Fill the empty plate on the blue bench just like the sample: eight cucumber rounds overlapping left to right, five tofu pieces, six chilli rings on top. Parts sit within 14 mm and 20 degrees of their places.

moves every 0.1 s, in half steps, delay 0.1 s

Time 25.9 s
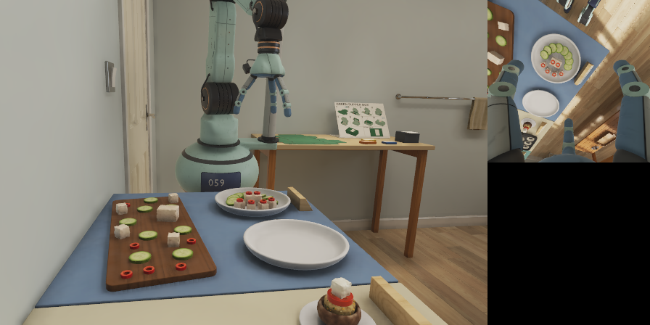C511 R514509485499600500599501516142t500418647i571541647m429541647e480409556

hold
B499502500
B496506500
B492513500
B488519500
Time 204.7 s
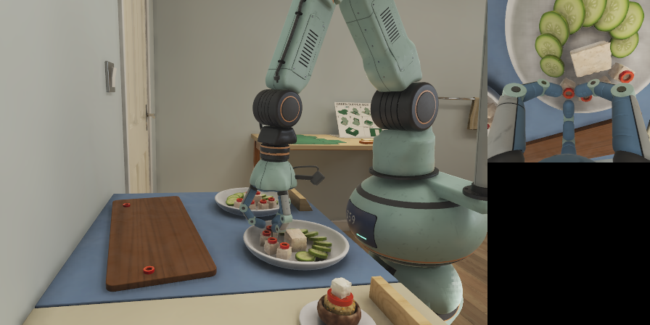C511 R515566416500600500441500420022t500481632i517509632m484509632e550426438

R464478475500492500500
R443484459500488500500
R425492444500484500500
R416496437500482500500
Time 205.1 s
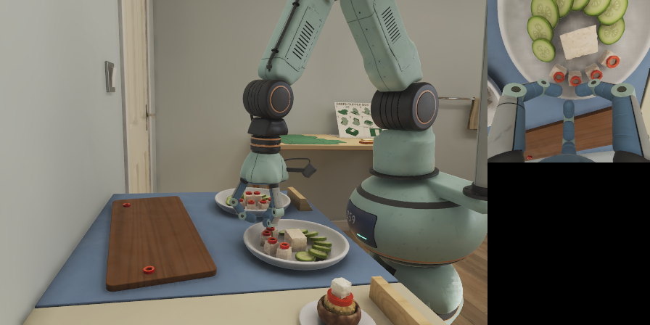C511 R505562409500600500446500416023t500481632i517510633m484510632e547429436

R414498436500482500500
R414500438500484500500
R414500438498484502500
R412500436498482502500
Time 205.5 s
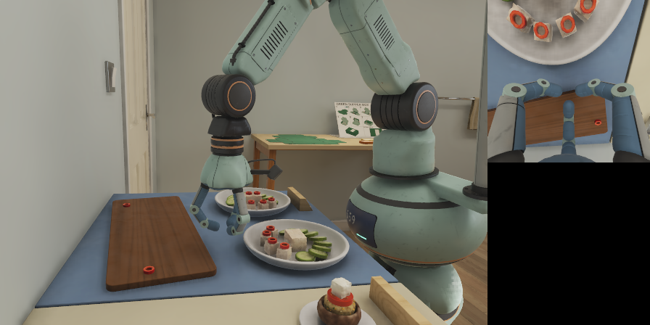C511 R489562398501600501456501410023t500481632i517510633m484510632e540437430

R414500438498482500500
R416500439498482500500
R426502446498482502500
R442504457500484502500
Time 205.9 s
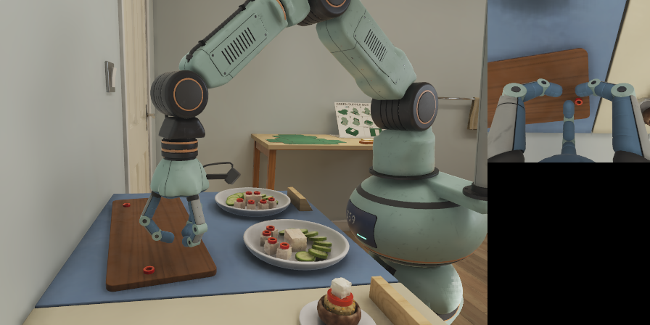C511 R470562384501600500468501405023t500481632i517510633m484510632e531451423

R460508471500488502500
R476508484498492502500
R491506494
hold
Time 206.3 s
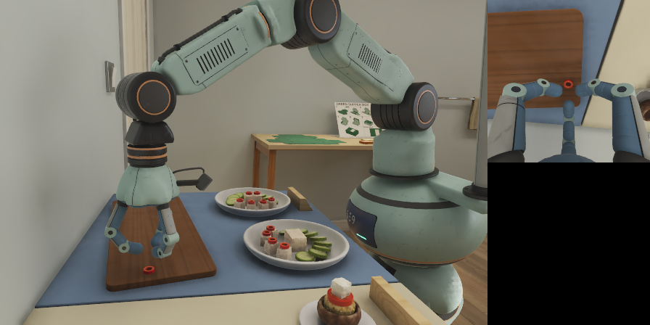C511 R461564378500600501478501403023t500481632i517510633m484510632e526462419

R500502500
hold
hold
hold
R500512500t500498501i502501500m498501501
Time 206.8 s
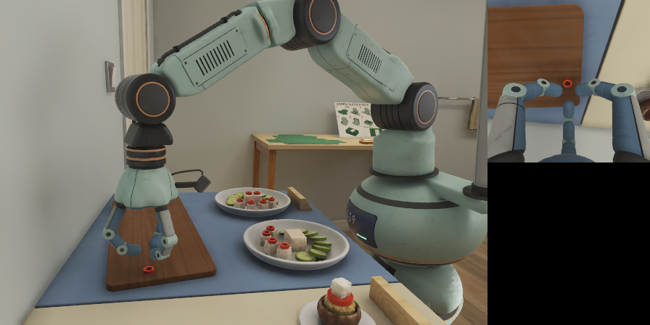C511 R460564377500600500478500402023t500481632i517510633m484510632e526462419

R498524500
R498530500t500498500
R498530500
R500526500
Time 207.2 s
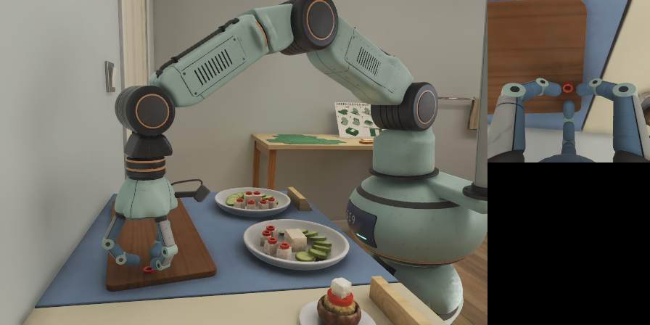C511 R460569377500600500478500402026t500479633i519511633m482510633e525464419

R500520500
R500514500
R500510500
hold
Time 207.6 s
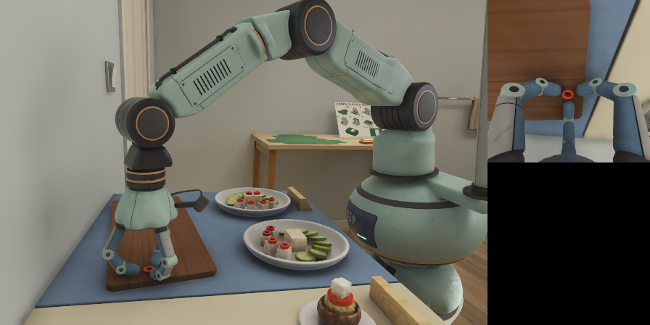C511 R460573377500600500478500402026t500478632i519511632m482510633e524467418

R500506500
hold
Rt500500501
Rt500505501i496498501m504498501
Rm504498500
hold
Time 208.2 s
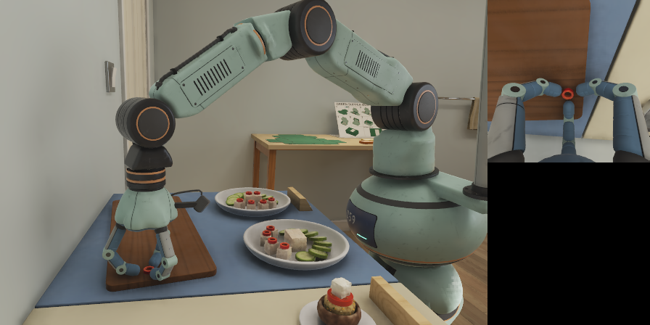C511 R460573377500600500478500402023t500481632i517510632m483510633e524467418

Rt500504500i496498500m504498500
Ri496498500m504498500
Rt500503500i496498500m504498500
Rt500499500i499500500m501500500
Rt500501499i497498498m503498498
